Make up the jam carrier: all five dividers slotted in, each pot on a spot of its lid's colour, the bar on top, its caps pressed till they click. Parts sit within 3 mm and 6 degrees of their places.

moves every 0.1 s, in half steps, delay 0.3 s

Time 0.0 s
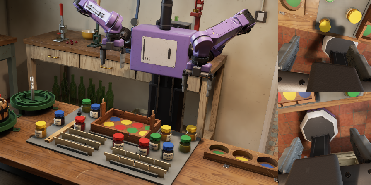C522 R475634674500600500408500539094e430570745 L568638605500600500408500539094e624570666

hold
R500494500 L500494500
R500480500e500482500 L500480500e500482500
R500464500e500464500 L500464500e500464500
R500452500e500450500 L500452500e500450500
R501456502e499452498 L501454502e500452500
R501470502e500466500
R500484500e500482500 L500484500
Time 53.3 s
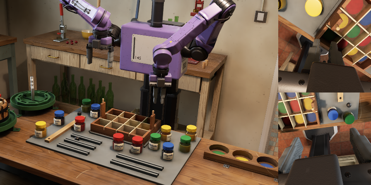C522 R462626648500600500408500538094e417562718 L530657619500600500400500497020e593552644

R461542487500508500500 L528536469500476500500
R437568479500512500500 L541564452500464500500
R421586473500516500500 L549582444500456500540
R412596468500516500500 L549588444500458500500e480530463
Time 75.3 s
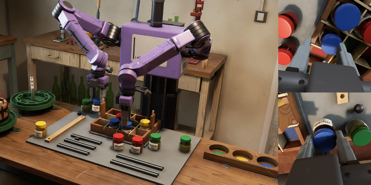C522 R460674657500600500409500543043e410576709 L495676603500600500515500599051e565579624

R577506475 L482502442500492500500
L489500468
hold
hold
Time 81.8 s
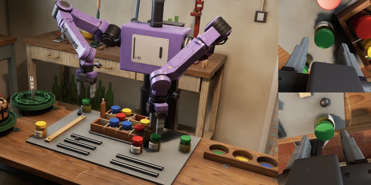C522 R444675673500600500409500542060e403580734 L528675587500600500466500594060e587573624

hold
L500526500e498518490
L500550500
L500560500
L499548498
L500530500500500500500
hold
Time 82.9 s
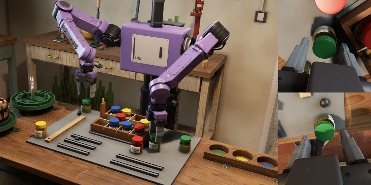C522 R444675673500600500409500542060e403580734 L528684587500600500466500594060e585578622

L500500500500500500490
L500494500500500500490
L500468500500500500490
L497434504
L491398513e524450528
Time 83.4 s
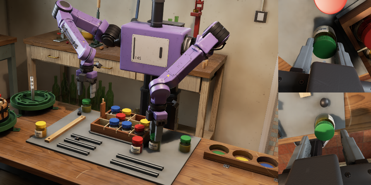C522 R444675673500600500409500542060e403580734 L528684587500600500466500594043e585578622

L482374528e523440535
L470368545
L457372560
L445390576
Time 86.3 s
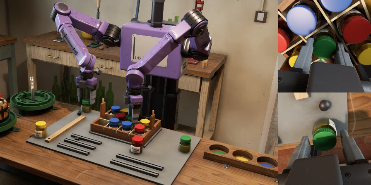C522 R444684673500600500409500542060e402583729 L503682622500600500466500594043e563568631

R500500500500500500490 L500500500
R499496498500500500490 L499494498
R497472488500504500490 L499468494
R492446473500510500500 L502442481
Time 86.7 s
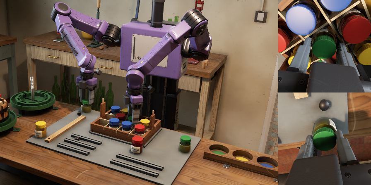C522 R444684673500600500409500542043e402583729 L504682622500600500466500594051e563568631

R486434442500522500500 L508438446
R485438412500532500500 L514452407
R488454389500542500500 L518478374e536536463
R494468375500548500500 L520498354502500499509e528552456
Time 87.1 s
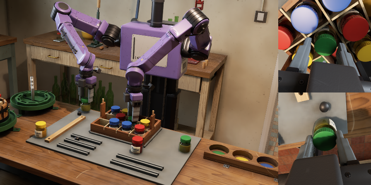C522 R443679670500600500411500546043e403581730 L503676620500600500466500594051e566566632

R506478376497550499500 L523508346e521564455
R520482382497552499500 L524512348e510566460
R533482392497552499500 L521510362e502564466
R547482398498552501500 L518508383e496556473
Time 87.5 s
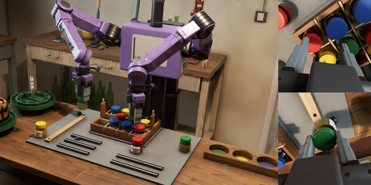C522 R441673655500600501422499563043e405578721 L505673603500600500466500594060e570569628

R561484403498550501500 L513506419e496540482
R575486410498550501500
R590490418497550499500 L504502480
R600492427497550499500
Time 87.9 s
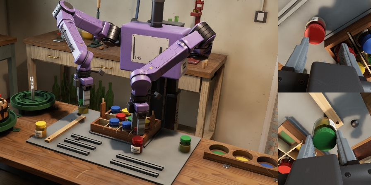C522 R447671637500600501444499583043e413577703 L509675581500600501466499594060e571581622

R602496439497546499500 L500500500
R592498450499538498500
R564498468500526500500
R536498483
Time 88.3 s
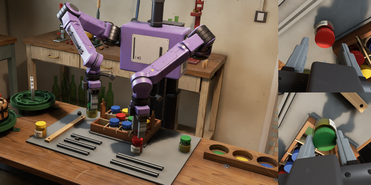C522 R458669626500600500464499593043e419577693 L509675578500600501466500594060e570582621

hold
hold
hold
hold
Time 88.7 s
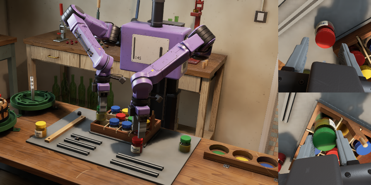C522 R469669621500600501478499598043e427578684 L509675578500600500466500594060e570582621

R500522500
R501546502 L500504500
R501566502e503526483 L498526501498500501500
R500568500e506528480 L498550501
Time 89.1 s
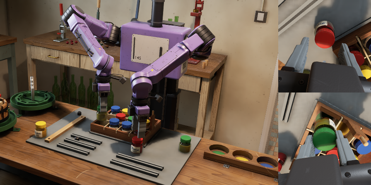C522 R469669621500600500478500598043e427578684 L509675578500600500466500594060e570582621

R500556500 L498558501
R500538500 L500548500
R500520500 L500528500500500500500
hold
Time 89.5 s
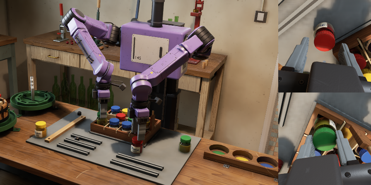C522 R469679621500600501478499598043e428583681 L509681578500600500466500594060e569585620

hold
R501502502500500500510 L501502502500500500460
R501502502500500500508 L500500500500500500460
L500500500500500500460
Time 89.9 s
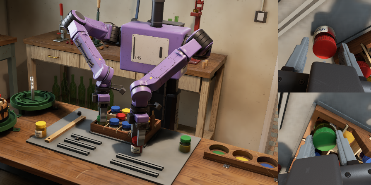C522 R469682621500600500478500598043e428584680 L509684578500600500466500594060e568587620

L500500500500500500490
R497496499 L500496500500500500490
R485474496 L500470500500500500490
R467450491 L499436503
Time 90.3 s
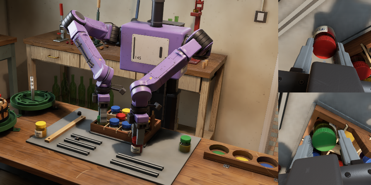C522 R469682621500600500478500598051e428584680 L509684578500600500466500594043e568587620

R433446480 L499398512
R401458473 L500376529e530430526
R374478466 L500378557
R361492462500502500509 L501396583
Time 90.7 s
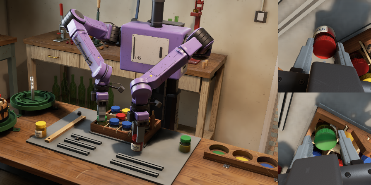C522 R466678620500600500478500598051e427583682 L509680578500600500466500594043e569585620

R355500460 L502430612
R353502460 L505460633
R353502460 L504484646e522438543
R353502460 L505494652e516444543
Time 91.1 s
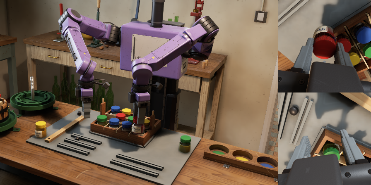C522 R448674615500600500479500598060e422583686 L509662586500600499466501594043e574573625

R353502460 L503498653e510450544
R355504460 L503502653e500452547
R368502463 L505512648
R388502469 L505526639
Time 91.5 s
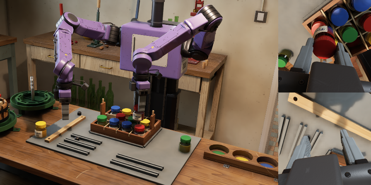C522 R424675608500600501479500598060e419590686 L509659610500600499466501594043e578561633

R424502480 L504548608
R459500488 L503564573
R484500494 L503556540
hold
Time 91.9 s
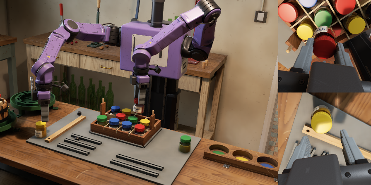C522 R407675603500600500479500598060e420595683 L510661629500600499466501594043e577556639

hold
L502504504
hold
hold
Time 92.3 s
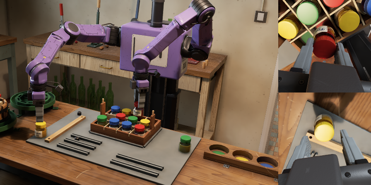C522 R403676602500600500479500598060e421598681 L510669636500600500466500594043e570556640

L500522500
R500504500 L500546500e474520483
R502526499 L500564500
R502552499 L500568500
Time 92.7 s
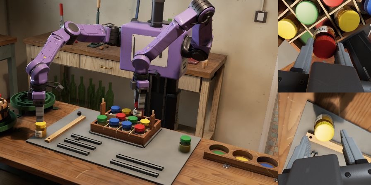C522 R403675602500600500479500598060e421598681 L510669636500600500466500594043e570556640

R503558501 L500556500
R503548501 L501538502
R501528502 L501520502
hold
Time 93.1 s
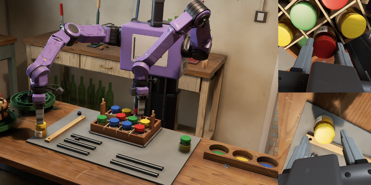C522 R403680602500600500479500598060e421599681 L510678636500600500466500594043e566559638

R500504500
R499502498500500500460 L502504499500500500510
R499500498500500500460 L502504499502500499508
R502500499500500500460
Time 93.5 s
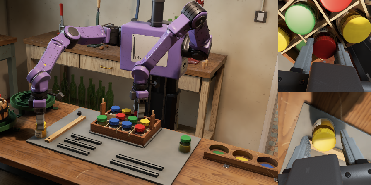C522 R404684603500600500479500598060e421603680 L510682636500600499466500594043e562561637

R501500502500498500490 L500500500
R500494500500500500490 L500494500
R500468500500500500490 L500466500
R503436501 L505434496
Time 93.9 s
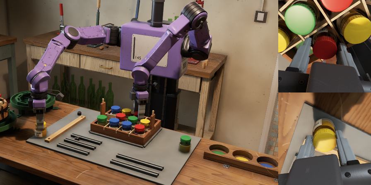C522 R403684602500600500479500598043e422603680 L510682636500600500466500594051e562561637

R511400506500502500500 L523406478
R528380513500504500500 L547394458e612466512
R559388527500512500500 L569398435e630476508
R588406541500518500500e486408551 L585412418500500500509e635490505
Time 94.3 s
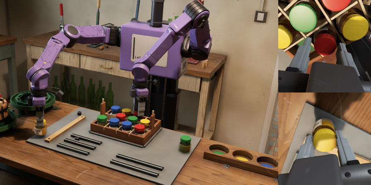C522 R403680602500600500479500598043e421601680 L510677635500600500466500594051e565560637

R611424549500522500500e490412553 L597442406e625504499
R621434556502526499500e494418554 L605476398e611520492
R626438560501526497500e499428549 L607508394e594532485
R628440561501526497500 L608532392e580542478
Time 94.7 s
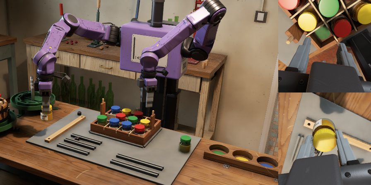C522 R412664606499600500485500599043e419589686 L520662626500600500466500594060e582555639

R628440561502526499500 L608548392e570548476
R627440560502528499500 L609556394e563552475
R627440560502528499500 L609558394e560556476
R628440561500528500500 L608558396e553558477
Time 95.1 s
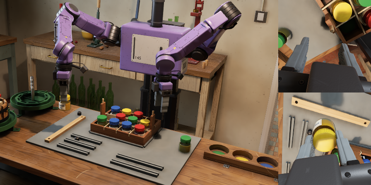C522 R433653616500600500499500600043e419575695 L537663608499600500466499594060e601561636

R630440561500526500500 L601554404e546554481
R630444561500526500500 L587546417e534546484
R633460562502528499500 L561532443e522532490
R627486560502528499500 Le513518494
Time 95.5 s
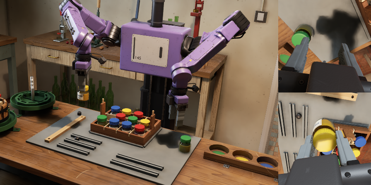C522 R452644624500600500514500599043e422567700 L552671593499600501466499594060e610569633

R600536548502522499500 L516508486
R569582534
R537620518
R517638508499504498500
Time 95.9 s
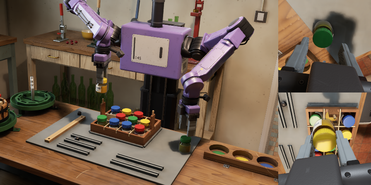C522 R469640632499600500526500597043e425563701 L560675586500600500466499594060e612573631

R506632504499502498500
R504616503
R502578504
R501544502
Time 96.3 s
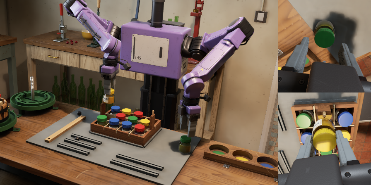C522 R475659635500600500530500595043e427568693 L560675585500600500466500594060e613574631

hold
hold
hold
hold
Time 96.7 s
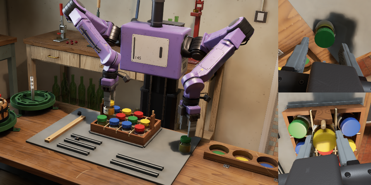C522 R475669635500600500530500595043e427572689 L560675585500600500466500594060e613574631

R500522500
R500544500 L498504501
R500564500 L497526499
R500568500e511528471 L497550499
R500556500 L497558499
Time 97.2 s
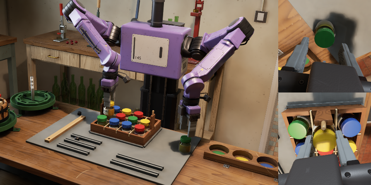C522 R475670635500600500530500595043e427572689 L560675585500600500466500594060e613574631

R500538500 L497548499
R501520502 L500528500
hold
hold
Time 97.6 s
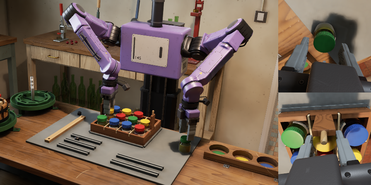C522 R475679635500600500530500595043e428576685 L560681585500600500466500594060e611576629

R500502500500500500510 L500502500500500500460
R500502500500500500508 L500502500500500500460
L500500500500500500460
R500500500 L500500500500500500490
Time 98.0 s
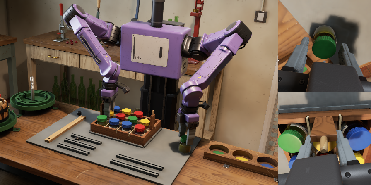C522 R475682635500600500530500595043e428577684 L560684585500600500466500594060e610577628

R500494500 L499496503500500500490
R497472493500506500500 L497474508500500500490
R490448483500514500500 L493450519
R480446467500528500500 L483436548e516460534
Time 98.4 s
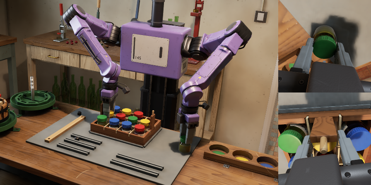C522 R475682635500600500530500595051e428578684 L560684585500600500466500594043e610577628

R473458455500538500500 L471436580e512452539
R465478448500548500500 L456448604e500448538
R461488445500552500484 L445458614e487446533
R459496446500554500500 L433466617e471448527
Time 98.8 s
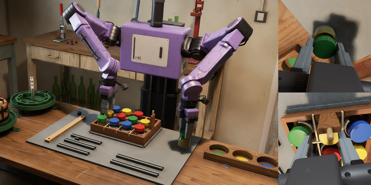C522 R474676632500600500538500593051e428576686 L558678589500600500466500594043e611574630

R457498451500554500500 L426468614e457450522
R455500457500554500500 L417468610e442454518
R454500462500554500500 L410470604e432456514
R453500465500554500500 L402476597e418462510
